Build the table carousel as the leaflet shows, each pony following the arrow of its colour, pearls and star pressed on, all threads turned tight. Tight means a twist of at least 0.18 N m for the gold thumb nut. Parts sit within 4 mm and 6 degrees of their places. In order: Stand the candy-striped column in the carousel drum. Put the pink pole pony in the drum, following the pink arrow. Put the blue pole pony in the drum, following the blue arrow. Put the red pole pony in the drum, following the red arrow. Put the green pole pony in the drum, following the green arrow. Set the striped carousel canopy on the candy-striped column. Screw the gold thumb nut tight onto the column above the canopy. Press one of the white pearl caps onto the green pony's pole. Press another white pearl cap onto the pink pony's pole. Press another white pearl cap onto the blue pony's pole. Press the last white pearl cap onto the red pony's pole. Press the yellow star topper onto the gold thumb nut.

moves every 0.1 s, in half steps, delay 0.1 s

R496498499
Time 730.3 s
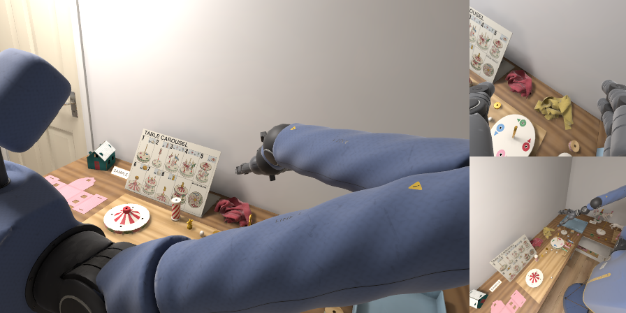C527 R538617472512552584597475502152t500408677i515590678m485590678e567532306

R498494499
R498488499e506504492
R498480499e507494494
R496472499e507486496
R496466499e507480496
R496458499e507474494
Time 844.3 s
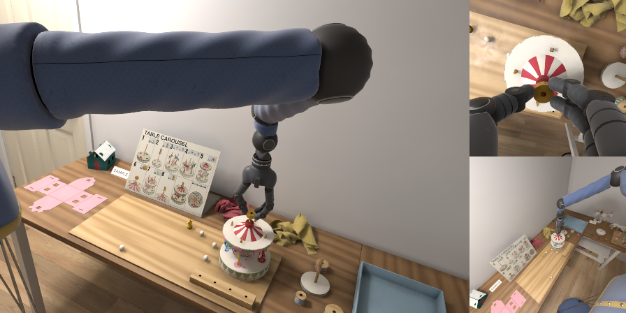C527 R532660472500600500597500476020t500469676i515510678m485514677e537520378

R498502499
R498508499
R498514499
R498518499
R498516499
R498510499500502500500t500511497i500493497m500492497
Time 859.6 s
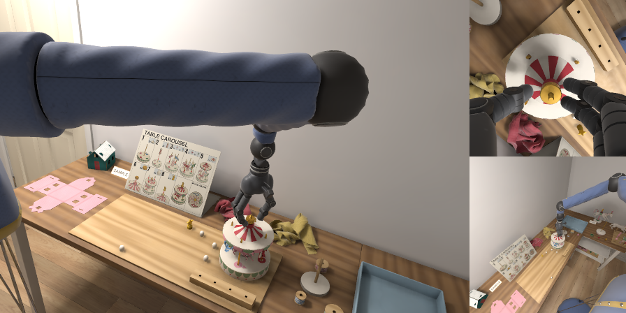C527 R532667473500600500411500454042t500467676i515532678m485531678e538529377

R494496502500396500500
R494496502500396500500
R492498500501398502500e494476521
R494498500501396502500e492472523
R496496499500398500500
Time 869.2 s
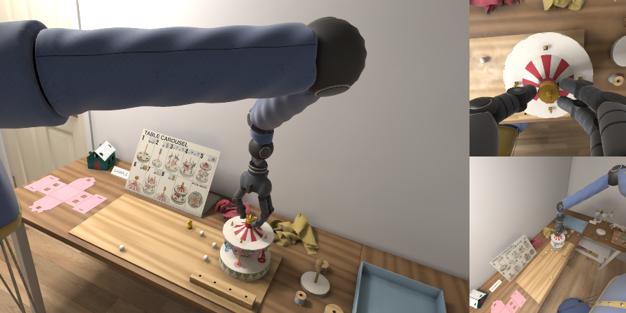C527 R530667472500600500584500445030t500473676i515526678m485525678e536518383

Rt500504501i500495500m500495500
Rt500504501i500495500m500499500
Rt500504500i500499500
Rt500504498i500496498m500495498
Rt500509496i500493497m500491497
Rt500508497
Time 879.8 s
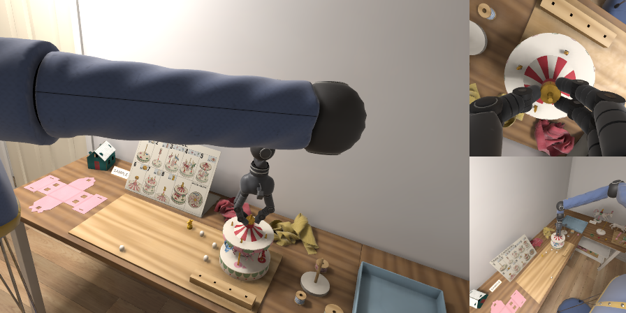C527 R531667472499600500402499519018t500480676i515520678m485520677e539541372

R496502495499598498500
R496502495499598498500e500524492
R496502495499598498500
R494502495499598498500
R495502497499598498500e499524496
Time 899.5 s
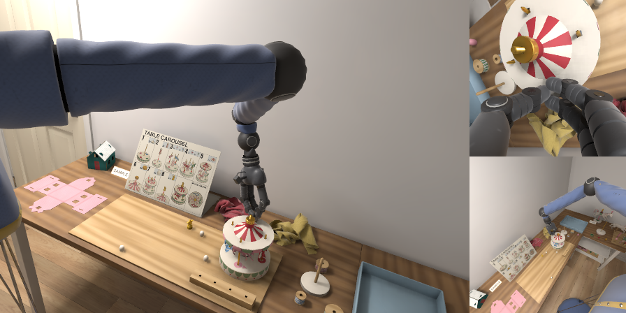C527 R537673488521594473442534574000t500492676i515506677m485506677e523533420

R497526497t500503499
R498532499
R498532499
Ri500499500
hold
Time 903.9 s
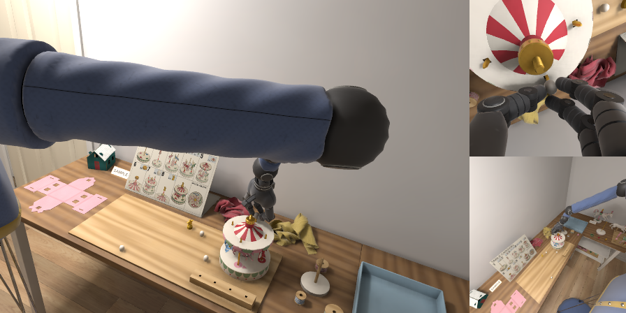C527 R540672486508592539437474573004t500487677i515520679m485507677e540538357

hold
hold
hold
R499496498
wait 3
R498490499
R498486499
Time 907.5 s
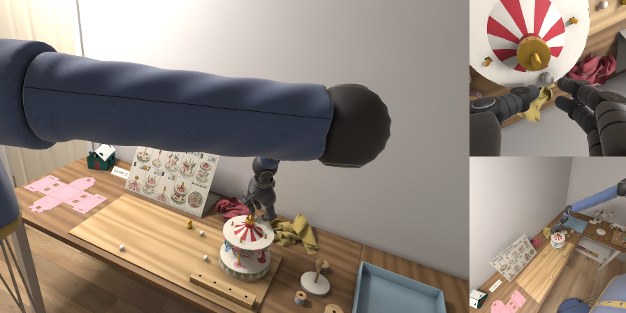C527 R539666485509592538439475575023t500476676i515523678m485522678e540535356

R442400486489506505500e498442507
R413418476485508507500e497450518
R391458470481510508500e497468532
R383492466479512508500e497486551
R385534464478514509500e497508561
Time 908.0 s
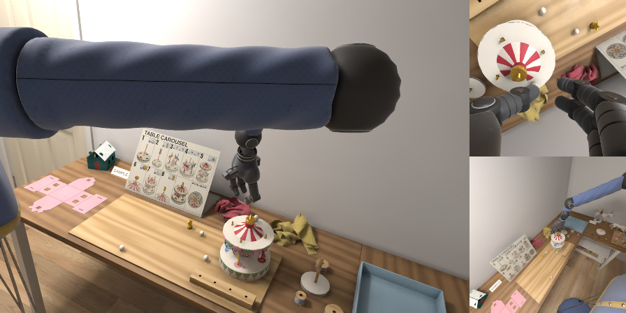C527 R517651478507596526447481583023t500476676i515523678m485522678e539523361

R394560465478514509500e496524570
R409584469478512509500e493540581
R425600474477512507500e491552582
R448612480481512506500e491564576
R466620485483510505500e488574564
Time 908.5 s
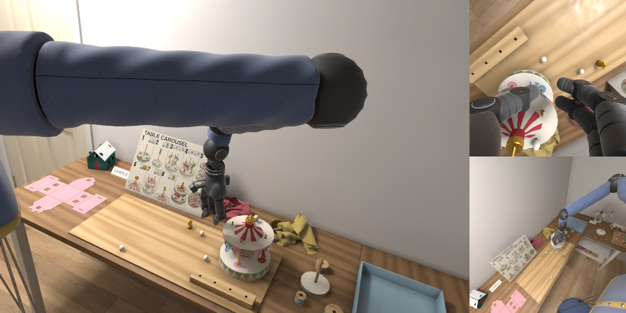C527 R497671471503600509457493590023t500476676i515523678m485522678e538530377

R487618491487508504500e488576550
R500612494490506503500e487574539
R507588494e490560522
R508558498e494540508
R504526499
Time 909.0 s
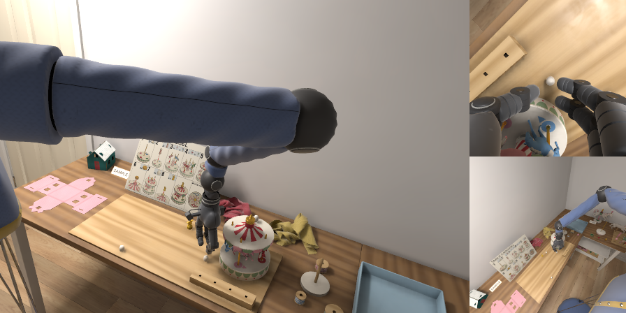C527 R496699469500600499462501593023t500476676i515523678m485522678e535548390

hold
hold
hold
R497514503
R497530503
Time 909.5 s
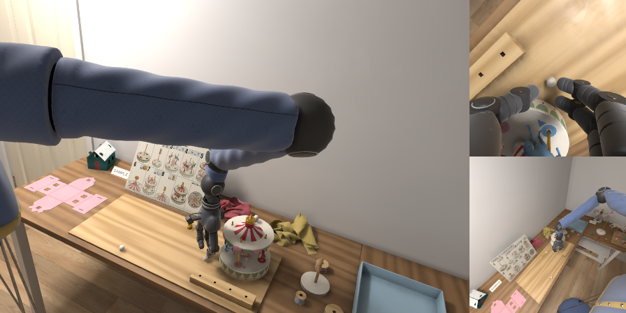C527 R496701469500600500462500593023t500476676i515523678m485522678e534550391

R496538501
R496534501
R496528501
R498522499
R498512499
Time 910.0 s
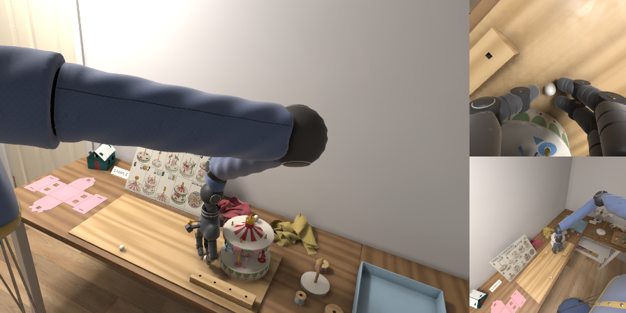C527 R496711470500600500462500593023t500476676i515523678m485522678e533558393

hold
hold
Rt500503500i500496500m500496500
Rt500504500m500495500
Rt500504500i500496500m500495500
Rt500504500i500496500m500495500
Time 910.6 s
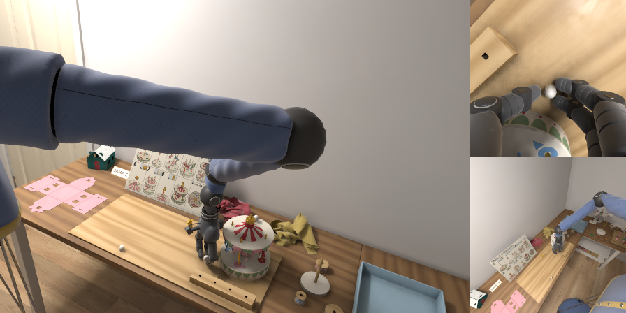C527 R496712469500600500462500593016t500480676i515519678m485518678e533558393

Rt500504500i500496500m500495500
Rt500504500i500496500m500495500
Rt500504500i500495500m500494500
Rt500499500i500495500m500494499
Rt500501500i500499500m500499499
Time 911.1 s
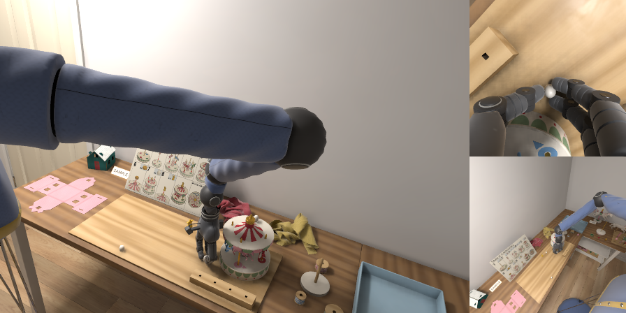C527 R496712469500600500462500593007t500484677i515514678m485511679e533558393

Rt500505498i500498498m500498498
Rt500507497i500498498
Rm500497499
Rt500505498i500496499m500497499
hold
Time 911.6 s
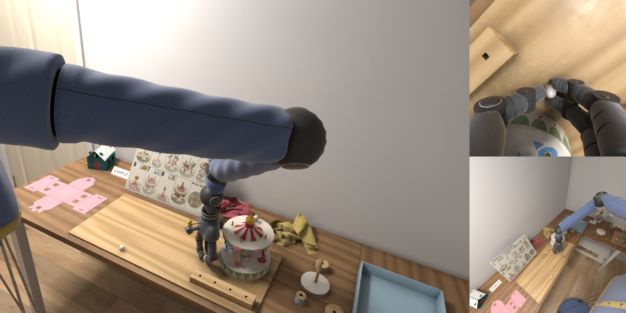C527 R496712469500600500462500593005t500485676i515515678m485511678e533558393

Rt500503499
R498494501
R496476501e502482501
R492450500500498500500t500503499i500497499m500499500
R487418498500484500500
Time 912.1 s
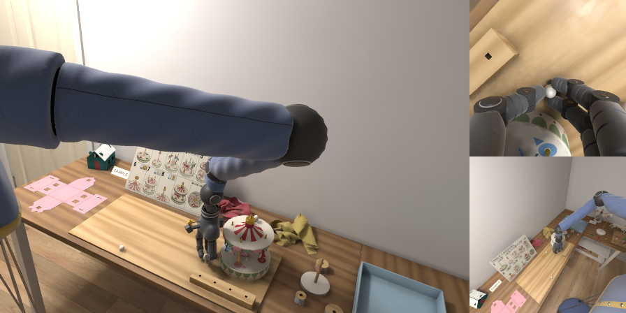C527 R496709470500600500462500593005t500485676i515514678m485511677e533557393

R486394494500468500500e512430484
R498376492500452500500m500498499e511408482
R511372488498442501500t500504499i500496499
R533378484498438501500t500505498m500497499e512420450
R556388479498436501500i500495498e515448425
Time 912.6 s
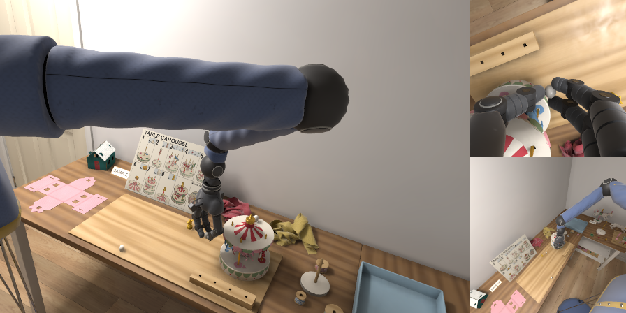C527 R496680467500600501431500572005t500485676i515514678m485511678e536537387

R584410473498438501500e513458419
R600434472498444501500e508460431
R603464475498460501500e505472448
R587494478498478501500e503494468
R554516486498490499500
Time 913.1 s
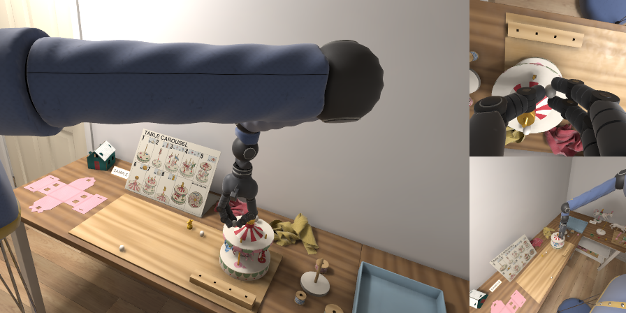C527 R519663461499600501406499533004t500485676i515514678m485511678e539524369

R521524494t500503499i500496499m500499500
R499518498
R496508499i500497499e503524491
hold
R498500499t500503499
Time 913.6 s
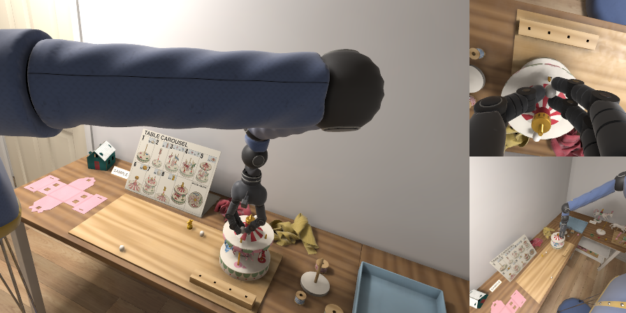C527 R525668459500600500405500531005t500485676i515514678m485511678e539527367

hold
hold
hold
hold
R496506493
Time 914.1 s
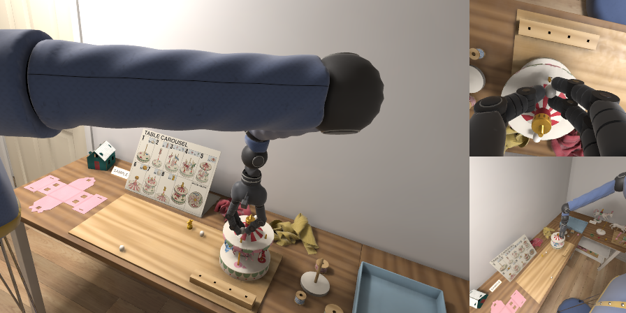C527 R525668459500600500405500531005t500485676i515514678m485511678e539528367

R495514489
R495520491
R497520497
R498520499
R498518499
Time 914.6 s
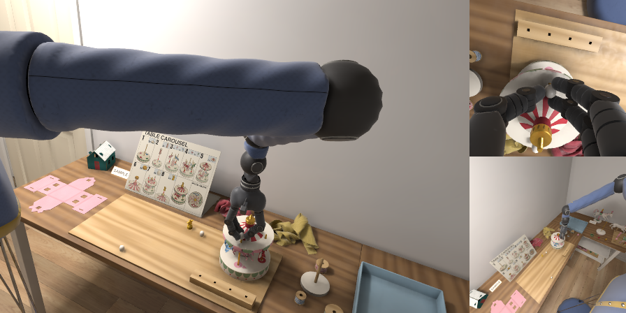C527 R524673458500600500405500531005t500485676i515514678m485511678e539531366

R496508501502500499500
R496500501
hold
hold
Rt500501500i500498499m500499500
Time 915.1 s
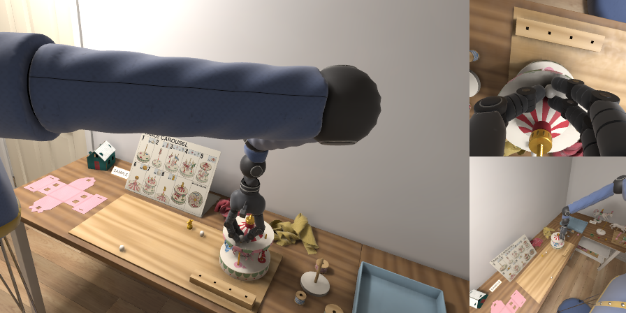C527 R524675458500600500405500531005t500485676i515514678m485511678e539533366

Rt500501500i500499500m500499500
Rt500499500i500502500m500502500
Rt500497500i500503500m500503500
Rt500497500i500503500m500504500
hold
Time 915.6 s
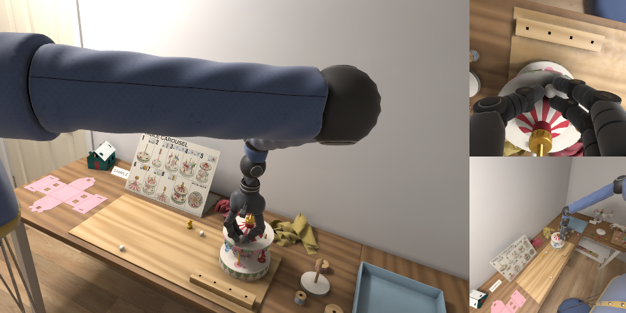C527 R524675458500600500405500531010t500482676i515517678m485513678e539533366

Rm500504500
Rt500499500
R498490499m500503500
R498478499499500498500
R494474500497500490500t500505500i500495500m500495500
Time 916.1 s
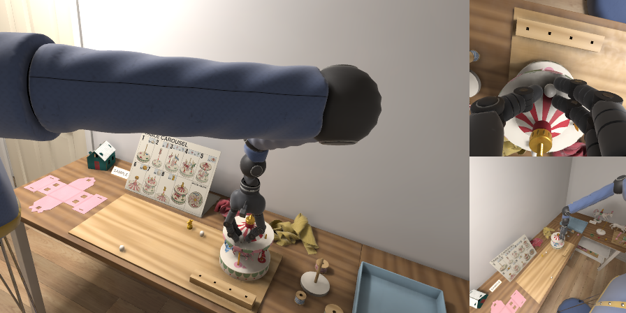C527 R524674458500600500405500531014t500481676i515518678m485518678e539532366

R492480502492500479500
R489486503488500468500t500505500i500495500m500495500e489484576
R487488504487500462500t500505500i500494500m500494500e483482597
R487490504490500466500t500505500i500495500m500495500
R489494503492500473500t500505500i500494500m500495500
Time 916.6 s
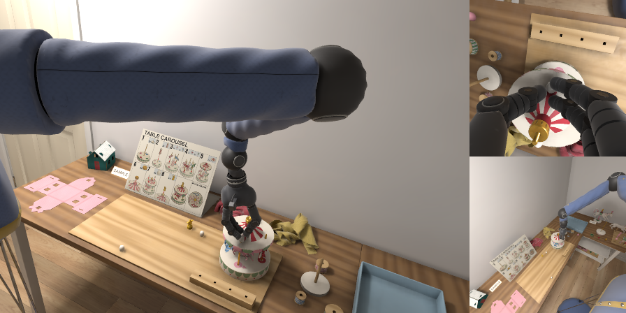C527 R523671458523597493408524530000t500488676i515511678m485511678e537528379

R491498498493500483500t500502499i500497499m500497499
Rt500506497i500494497m500494497
Rt500511495i500491496m500490496
Rt500513494i500490496m500489496
Rt500507497i500495498m500495498
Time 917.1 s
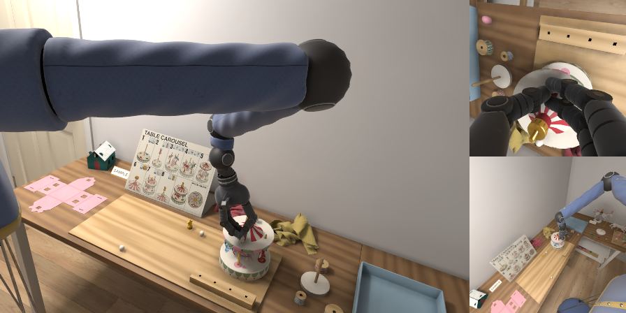C527 R523670458533594489411534529000t500494675i515505677m485505677e535527389

Rt500500501i500500501m500499500
Rm500501500
R496502501m500499500
R497506503t500501500m500499500
R498510501m500499500
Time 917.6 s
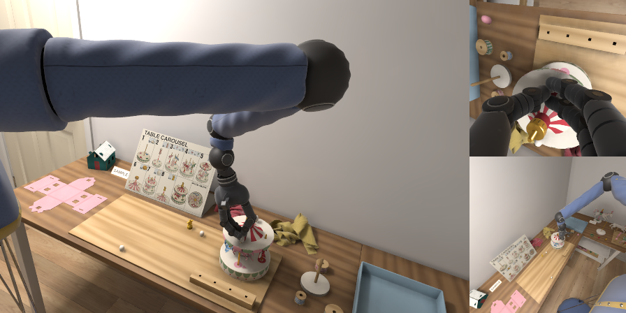C527 R522671458533594489411534529000t500493676i515506678m485506678e535527390

R498514501i500499500
R496516499t500504498i500496498m500496498
R498522499
R500528500
R500530500m500497499
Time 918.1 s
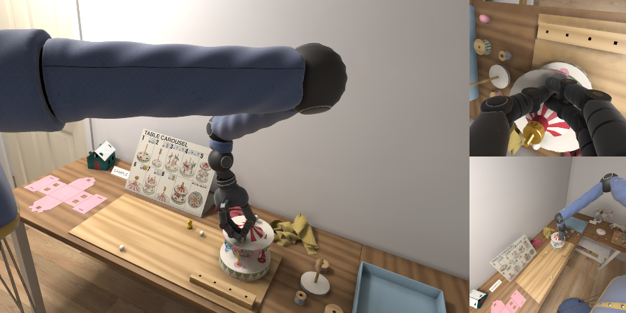C527 R522673459533594489411535529000t500492675i515505677m485505677e535529391

R498530499
R499530498
hold
hold
R499512498i500499500
R499496498503500503500t500500501i500503501m500503500e505496482
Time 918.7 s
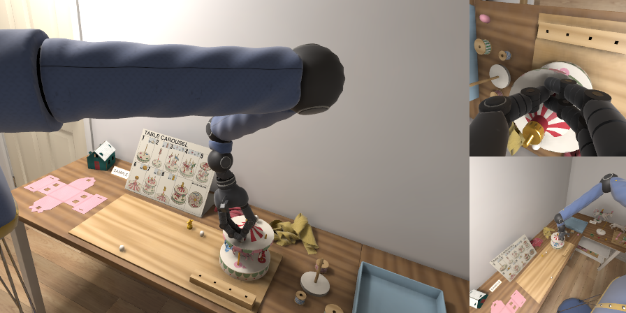C527 R522673459533594489411535529000t500492674i515504677m485504677e535530392

R499488498509500508500t500490502i500511501m500512501e512490455
R499482496515498514500t500484502i500516501m500517501e517488426
R501480496523498522500t500484502i500516501e522486391
R505484494529498529500t500492500i500512500e522496358
R508494493535496533500t500497500i500504500e518522338
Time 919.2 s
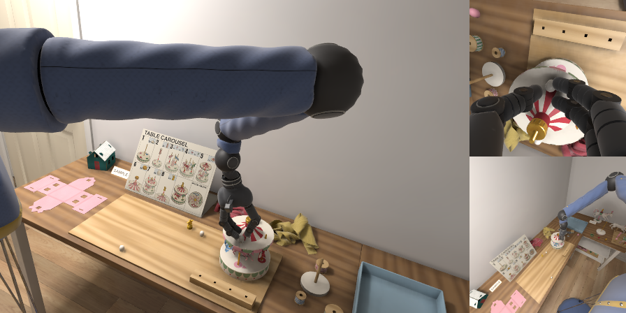C527 R523671459524597498408524531017t500479677i515519678m485519678e538527378

R509500495536496537500e510538338
R511504497538496537500e501542349
R510508497538496535500e494542368
R506508498531496526500
R501510498522498518500
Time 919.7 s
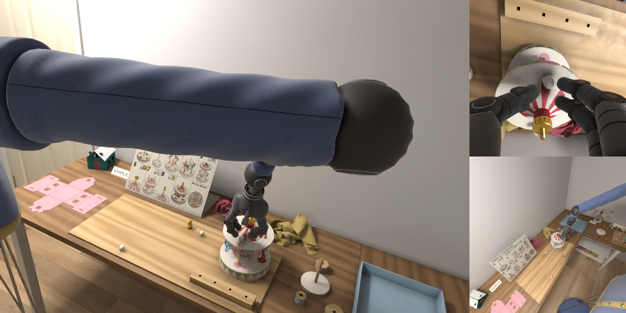C527 R525672459494596528405486529024t500476677i515523678m485522678e539533342

R498516499512498511500
R498522499t500502500i500498500m500498500
R498516501t500505500i500495500m500494500
Ri500495500
Rt500503501i500499500m500494500
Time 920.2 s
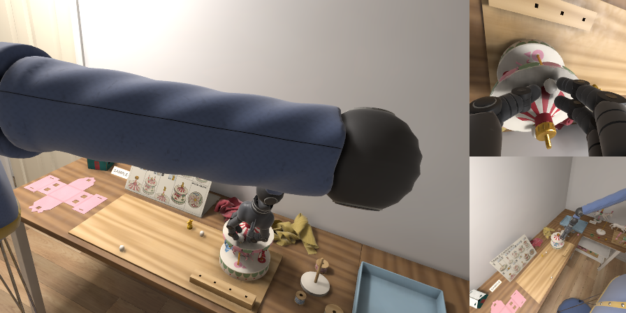C527 R526675459485592537407475526019t500479676i515522678m485520678e539538334

Rt500503501m500494500
Rt500503501m500494500
Rt500504500i500500499m500494499
Rt500504500m500494499
Rt500499501i500498500m500499500
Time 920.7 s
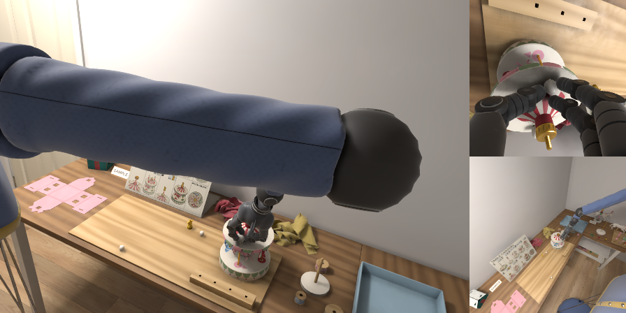C527 R526676459485592537407474525007t500486676i515522679m485511678e539538334

Rt500500499i500495499m500499499
hold
Rt500501500m500499500
Rt500502500m500499500
hold
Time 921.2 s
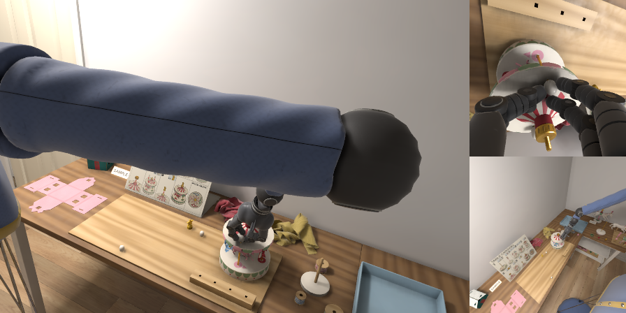C527 R526676459485592537407474525005t500487675i515521678m485508677e539538334

hold
R498492499
R498482499t500501500
R496474499
R496476499i500497499
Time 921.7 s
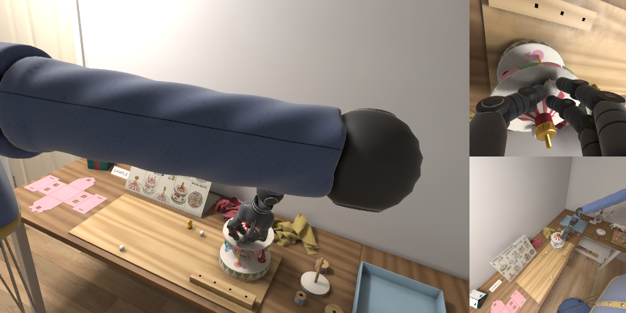C527 R526675459485592537407474526005t500487676i515521678m485508677e539538333

R498484499
R498492501
hold
hold
R496504499500502500500t500503499
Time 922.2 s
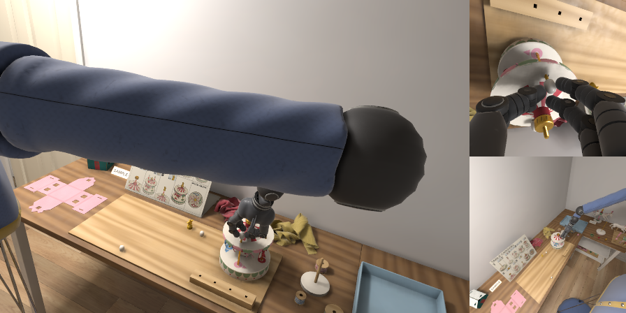C527 R526672458485592537407474526005t500486677i515521678m485508677e538537332

R496512499500504500500
R498516499500504500500
R498514499t500502499
R498508499500502500500t500501500i500499500
Rt500499500i500501500m500501500
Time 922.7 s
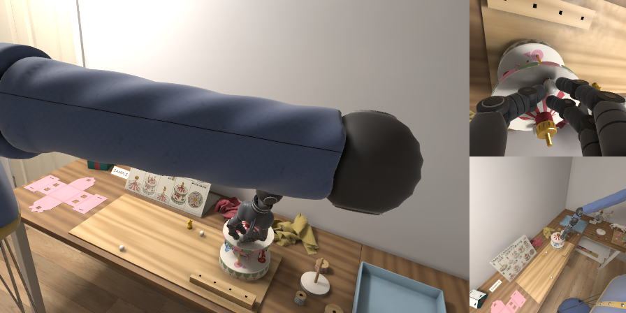C527 R526675458485592537408474528005t500487676i515521678m485508677e538539333

Rt500497500i500502500m500503500
Rt500496500i500503500m500504500
R496498501t500495500i500504500m500505500
Rt500490500i500506500m500512500
Rt500490501i500502500m500511501
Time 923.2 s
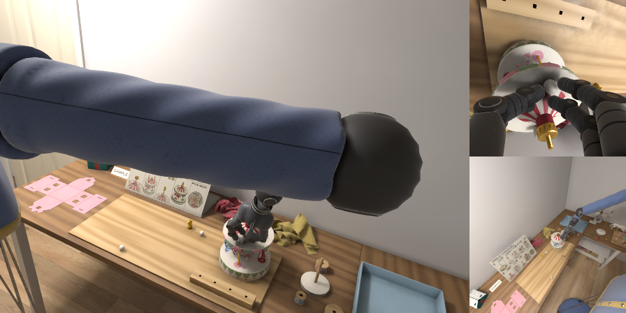C527 R526675458486592537408474528011t500484676i515524678m485511677e538539333

Rt500490501i500498500
Rt500492501i500496500
R498496499t500493501
R498480499
R496458501499500498500e500480494
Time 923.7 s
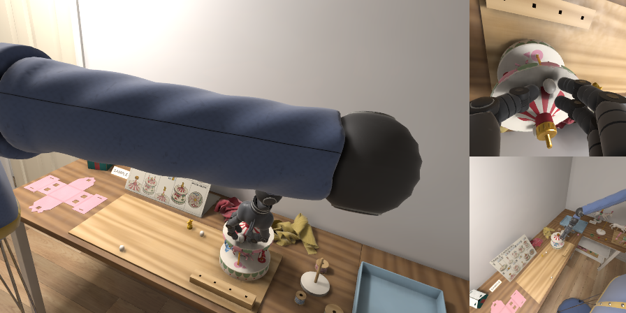C527 R526675459486592537408474528025t500475676i515524678m485522678e538539333

R492428507499494496500t500501501
R486410517496488493500t500504500
R469418536493480490500e505456544
R453442560490474486500
R440484579487466483500e510504618
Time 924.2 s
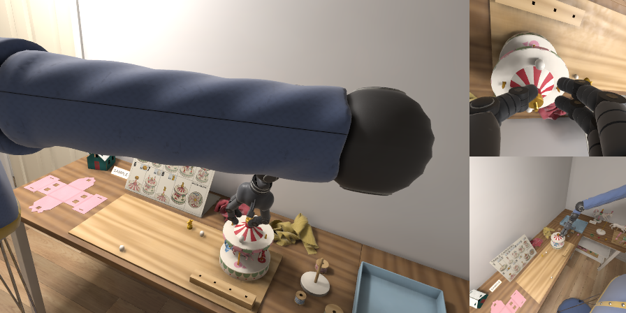C527 R521657463488593533404481519025t500475677i515523678m485522678e539528340

R434520587486460481500t500501500e507550629
R434550580484456482500
R438560577484454482500
R438566573485454484500
R441572568483456486500e471584634
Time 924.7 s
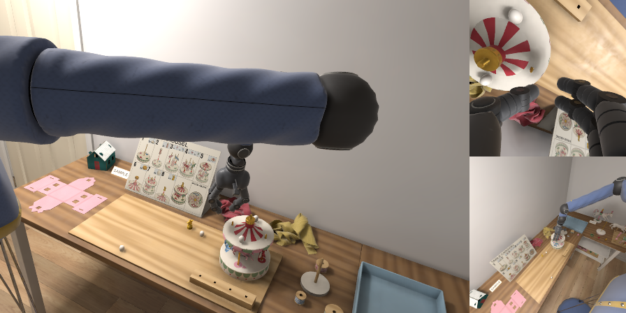C527 R507665482493598518401495487024t500476677i515523678m485522678e539535371

R444582565484458488500e464586630
R449590561484460490500e454564633
R455590557487466491500e449550628
R458592548489476493500e451554600
R472578531496488495500e463550565
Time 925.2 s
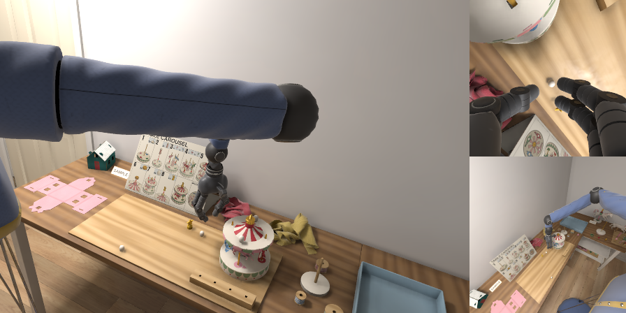C527 R493690501498600501413499450024t500476677i515523678m485522678e526554412

R484556515499496498500
R494530502
hold
hold
hold
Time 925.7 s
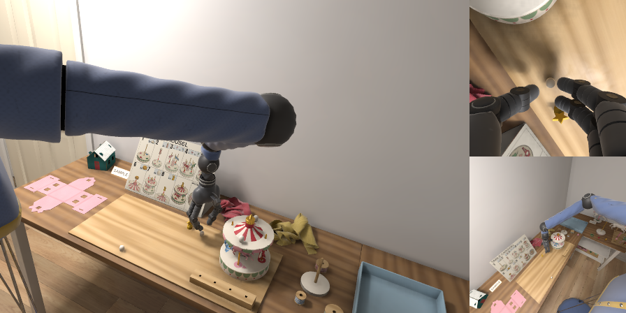C527 R490701504500600500415499447024t500476677i515523678m485522678e523559417

R494514502
R494530502
R496538501
R498534501
R498528499
